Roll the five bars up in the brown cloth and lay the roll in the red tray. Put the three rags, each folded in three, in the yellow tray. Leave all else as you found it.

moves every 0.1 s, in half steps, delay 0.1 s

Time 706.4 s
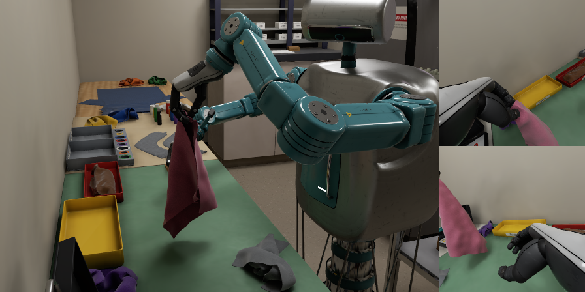C519 R475619554529557423406500465039t515520624i521574626m504574626e536592650 L480564490493597525596500526000t515457622i520445625m505448624e537556429

hold
hold
hold
hold
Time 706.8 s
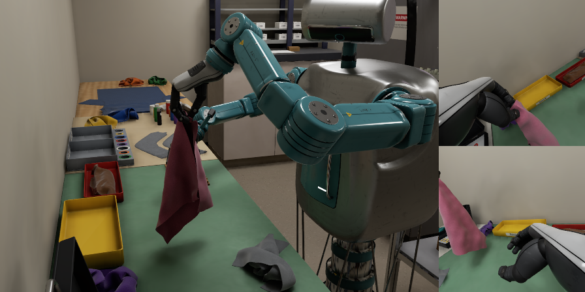C519 R475619554529557423406500465039t515520624i521574626m504574626e536592650 L481564490493597525596500526000t515457622i520445625m505448624e537556429

hold
hold
hold
hold
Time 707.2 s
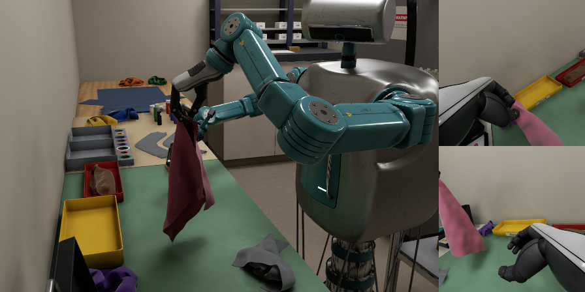C519 R475619554529557423406500465039t515520624i521574626m504574626e536592650 L481564490493597525596500526000t515457622i520445625m505448624e537556429

hold
hold
hold
hold
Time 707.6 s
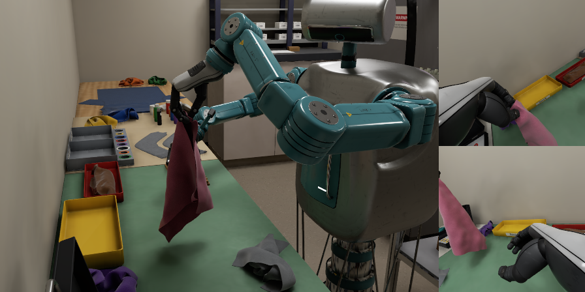C519 R475619554529557423406500465039t515520624i521574626m504574626e536592650 L481564490493597525596500526000t515457622i520445625m505448624e537556429

hold
hold
hold
hold
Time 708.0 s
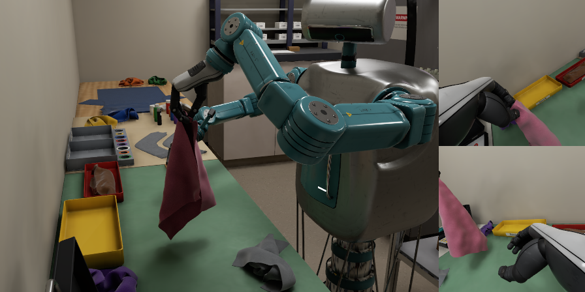C519 R475619554529557423406500465039t515520624i521574626m504574626e536592650 L481564490493597525596500526000t515457622i520445625m505448624e537556429

hold
hold
hold
hold
